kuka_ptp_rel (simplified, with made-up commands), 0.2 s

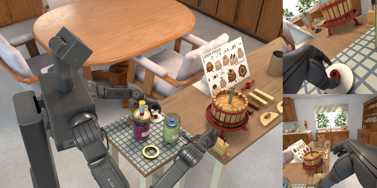R joints 14 44 13 113 -101 63 -152, 523 -277 435, 24 75 -62, 96 -7 29, 81, tips 13 -10 103, 18 89 104, 3 90 105, -11 90 102, -24 88 86. L joints 25 28 -24 54 61 -29 -8, 604 292 42, 12 -31 -94, -99 -5 -12, 23, tips 13 -15 104, 13 -64 106, 5 -37 62, -9 -34 55, -18 -33 50. Torso joints 843. Base. Camera -104 -1075 1441, 32 71 -63, 92 -40 1

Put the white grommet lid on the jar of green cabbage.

R: PTP_REL {A1 -0.05, A2 0.01, A3 0.05, A4 0.07, A5 0.00, A6 0.00, A7 0.03}
L: PTP_REL {A1 0.76, A2 -1.07, A3 -0.03, A4 -3.24, A5 2.82, A6 1.17, A7 -4.00}
L: GRIP(16.0)
L: SET_thumb({thumb_x 0.0, thumb_y -2.6, thumb_z 0.0})
L: SET_index({index_x 0.0, index_y 3.0, index_z -0.5})
